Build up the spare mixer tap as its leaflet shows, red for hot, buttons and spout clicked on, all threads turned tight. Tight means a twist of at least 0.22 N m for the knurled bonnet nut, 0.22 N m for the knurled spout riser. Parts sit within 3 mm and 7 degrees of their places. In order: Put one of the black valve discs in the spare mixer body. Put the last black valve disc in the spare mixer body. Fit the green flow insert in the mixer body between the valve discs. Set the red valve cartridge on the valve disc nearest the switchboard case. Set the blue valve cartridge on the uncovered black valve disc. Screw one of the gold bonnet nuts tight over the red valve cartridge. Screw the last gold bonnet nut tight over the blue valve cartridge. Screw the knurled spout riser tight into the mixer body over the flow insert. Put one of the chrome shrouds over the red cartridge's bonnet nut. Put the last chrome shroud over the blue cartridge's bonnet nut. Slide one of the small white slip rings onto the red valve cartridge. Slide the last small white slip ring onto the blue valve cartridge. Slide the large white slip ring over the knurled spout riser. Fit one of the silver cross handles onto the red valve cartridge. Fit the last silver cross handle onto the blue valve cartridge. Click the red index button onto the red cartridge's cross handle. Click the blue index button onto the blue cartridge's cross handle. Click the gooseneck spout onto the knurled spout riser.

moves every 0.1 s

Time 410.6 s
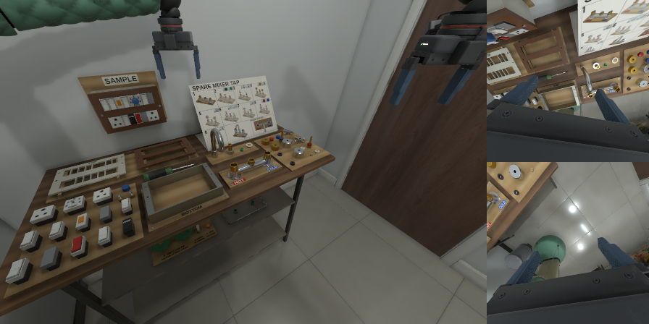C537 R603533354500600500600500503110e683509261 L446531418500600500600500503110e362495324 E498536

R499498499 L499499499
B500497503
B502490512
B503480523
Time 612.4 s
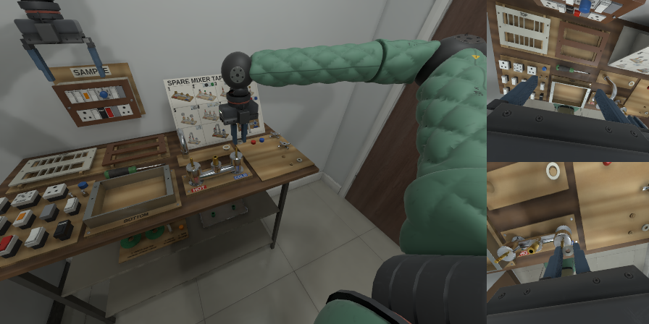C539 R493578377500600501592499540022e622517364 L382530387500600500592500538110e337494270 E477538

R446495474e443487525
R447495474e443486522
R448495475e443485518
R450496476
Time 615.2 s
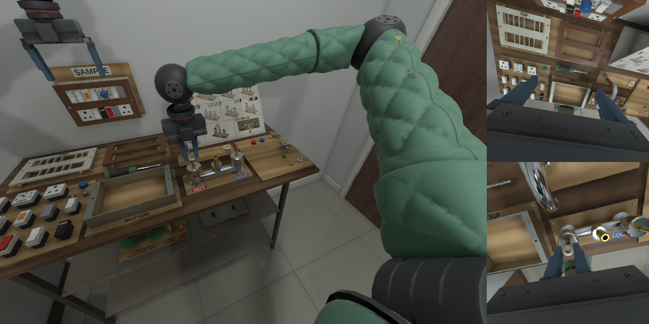C539 R459583361500600501592500540022e583508378 L382530387500600500592500538110e337494269 E477538

hold
R502500498
R502498497
hold
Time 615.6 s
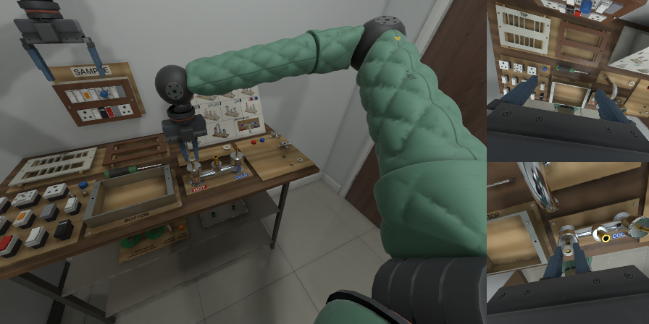C539 R459583361500600501592500540022e583509378 L382531387500600500592500538110e338494269 E477538

R503498498
R502498499
R502498499499500499500
R501498499
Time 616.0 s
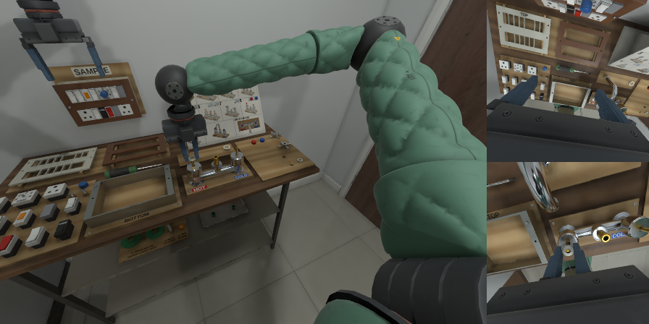C539 R459583361500600500592500540022e583509378 L382530387500600500592500538110e338494269 E477538

hold
R500498499
R500498498
R501498498
R502499498
hold
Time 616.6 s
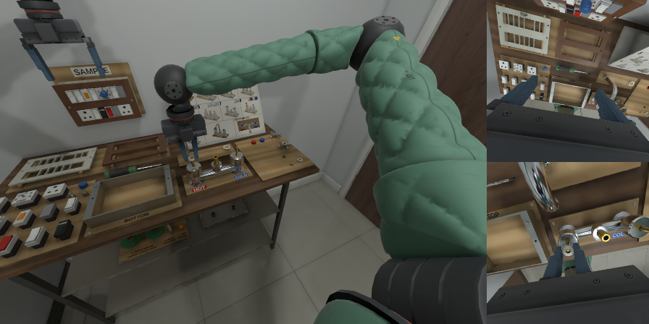C539 R459583361500600500592500540022e583509378 L382530387500600500592500538110e338494269 E477538

R502499499
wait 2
R501507499
R501515499
R501516499
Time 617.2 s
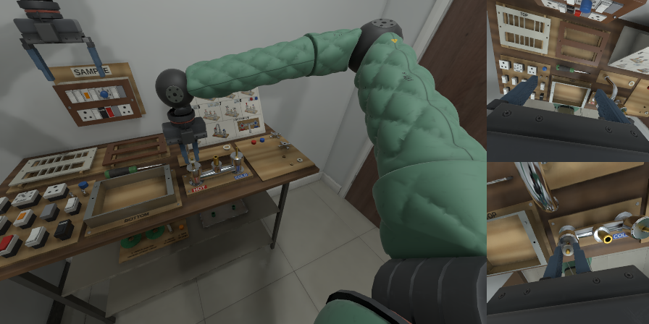C539 R459586361500600500592500540022e582510379 L382530387500600500592500538110e337494269 E477538

R501511500
R501506499
R501502499500500500510
R501500499500500500509
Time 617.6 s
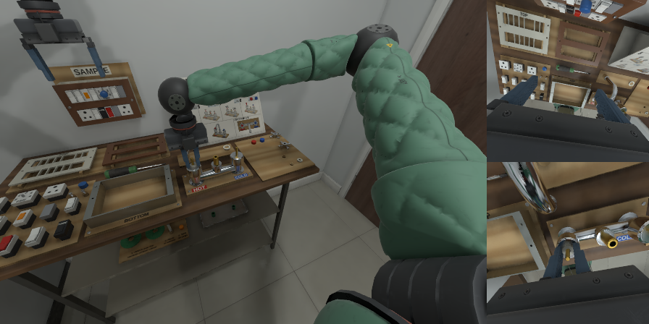C539 R459590361500600500592500540023e582512379 L382530387500600500592500538110e337494269 E477538

hold
hold
R500497500
R500492499
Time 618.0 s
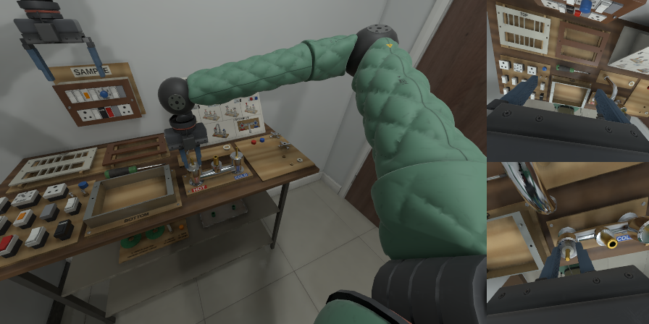C539 R459590361500600500592500540031e582512379 L382530387500600500592500538110e337494269 E477538

R502486499e499494498
R508475501
R516466504501500500505
R530468509
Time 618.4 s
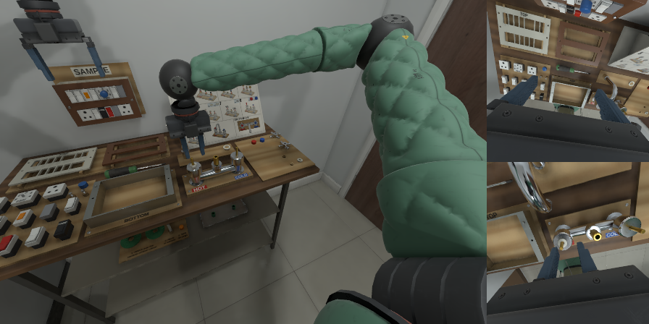C539 R463579362500600501592499540036e586508377 L382530387500600500592500538110e338494269 E477538

R543478513500500500500e543503488
R551488515e550511487
R552495515e550515486
R551503516e548518485
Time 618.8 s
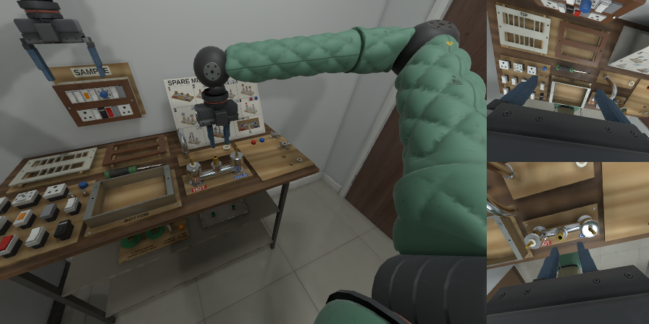C539 R484575369500600500592500540036e607510370 L382530387500600500592500538110e337494269 E477538

R551506516e547520483
R551508515e546522482
R550509514e543522481
R551510515e542524479
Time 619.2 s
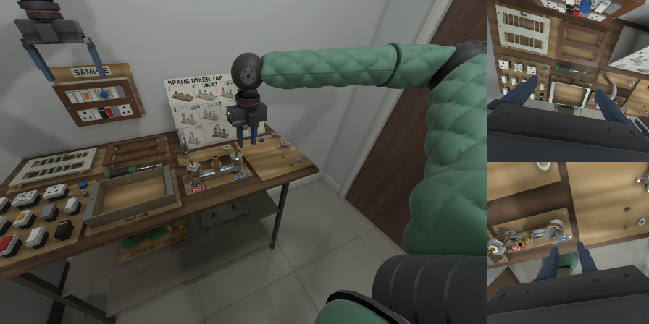C539 R505579376500600500592500540036e628519361 L382530387500600500592500538110e337494270 E477538

R550510516e540522477
R549510515e537522476
R549510515e535522475
R549510514e534523474
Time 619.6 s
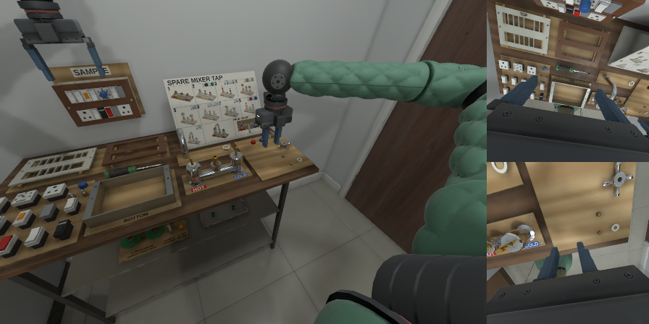C539 R526584382500600500592500540036e646529349 L382530387500600500592500538110e337494270 E477538

R550510515e532522473
R549511515e528523474
R548514515e524521475
R544519513e522519476
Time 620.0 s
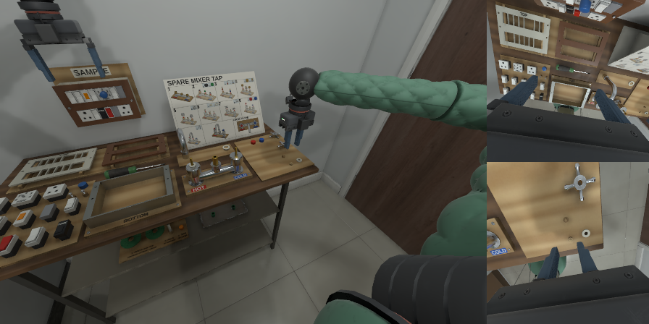C539 R547590389500600500592500540036e660539336 L382530387500600500592500538110e336494270 E477538

R537522511
R525521507
R514519503
R506513501
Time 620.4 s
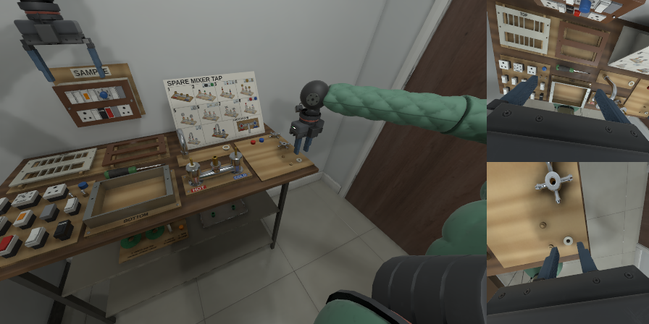C539 R557600392500600500592500540036e665545328 L382530387500600500592500538110e336494270 E477538

R502508499
R499503499
R499501499
hold
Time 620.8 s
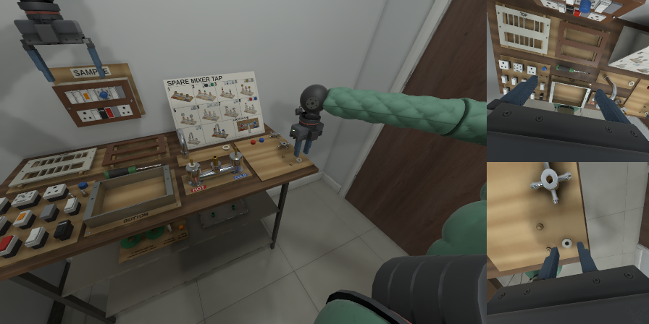C539 R557602392500600500592500540036e666546328 L382530387500600500592500538110e336494270 E477538

hold
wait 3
R498498498
hold
hold
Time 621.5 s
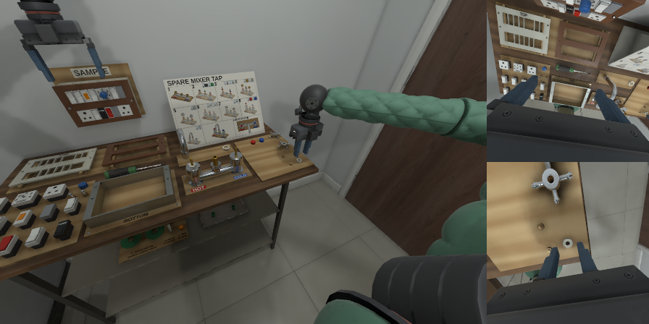C539 R557602392500600500592499540036e666546328 L382530387500600500592500538110e336494270 E477538

hold
R500503498
R500509498
R500513499
R499513499
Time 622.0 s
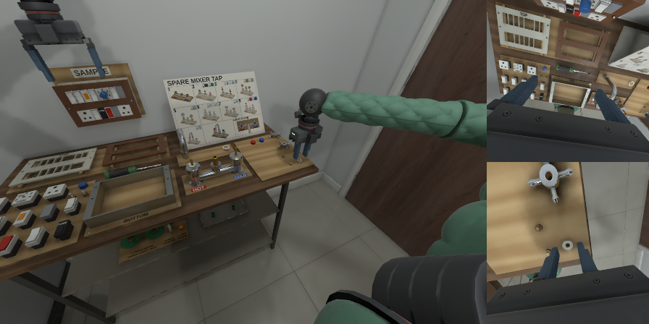C539 R557605392500600500592499540036e666546328 L382530387500600500592500538110e336494270 E477538

R499510499
R499506499
R500502499
R500500498
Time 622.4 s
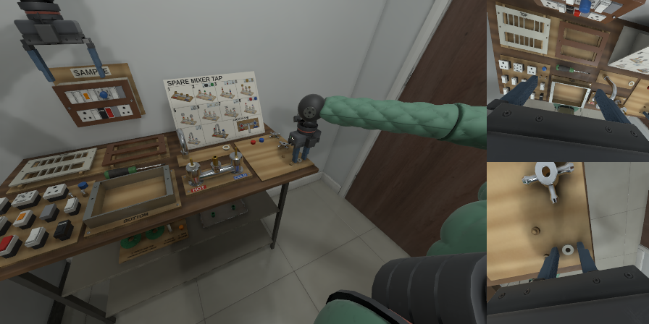C539 R556609392500600500592499540036e666547328 L382531387500600500592500538110e336494270 E477538

hold
hold
R499498499500500500482
hold
hold
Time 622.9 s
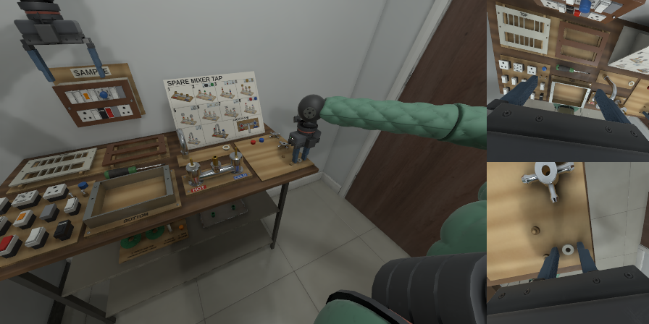C539 R556609392500600500592500540036e666547328 L382530387500600500592500538110e336494270 E477538

hold
R500499499
hold
R500498499
R500493499
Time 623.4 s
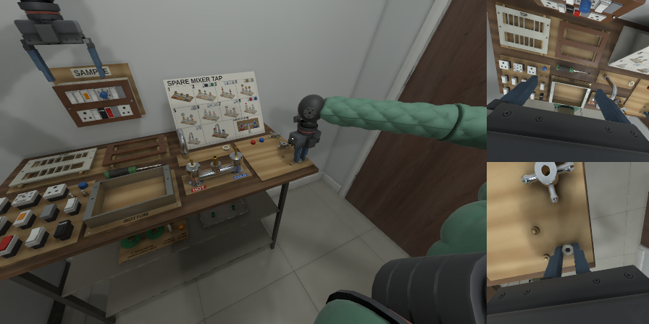C539 R557609392500600500592500540021e666547328 L382530387500600500592500538110e336494270 E477538

R497487498
R484481495
R470479491e482484524
R459477489e475478531
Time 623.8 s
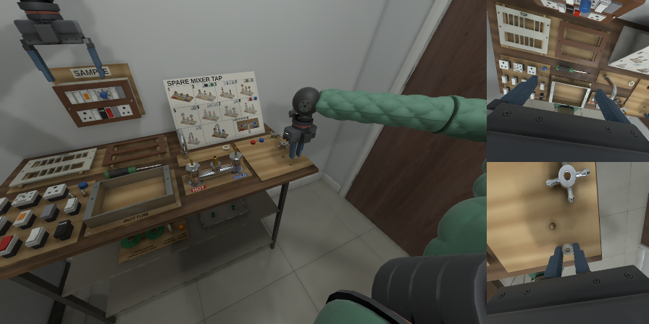C539 R548602390500600500592499540021e662544332 L381530387500600500592500538110e336494270 E477538

R453476487e471477534
R452477486e467478535
R452477486e466477534
R453476487e463477533
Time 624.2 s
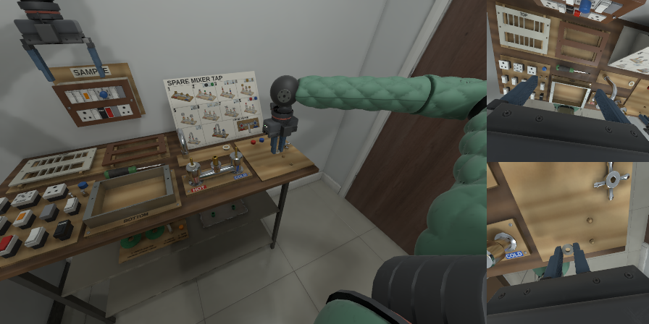C539 R529593385501600500592499540021e651534345 L382530387500600500592500538110e337494270 E477538

R453476486e461477532
R451476486e459475531
R452477487
R453477487
